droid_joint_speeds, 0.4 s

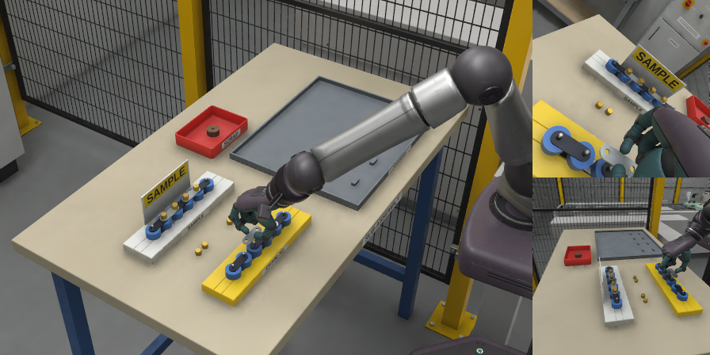R joints -59 37 -23 93 -26 29 68, 532 325 68, 0 0 -100, 100 -8 0, 6, tips 18 32 107, 18 60 108, 7 45 63, -10 42 56, -22 42 51. Torso joints 644. Camera -27 1287 1125, 37 -68 -63, -88 -48 0

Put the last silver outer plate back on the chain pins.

[-0.04, 0.08, 0.00, -0.04, 0.00, -0.02, 0.05, 1.00, 0.000, 0.000, 0.000, 0.000, 0.000, 0.000, 0.000, 0.000, 0.000, 0.000, 0.000, 0.000, 0.000, 0.000, 0.000, 0.000]
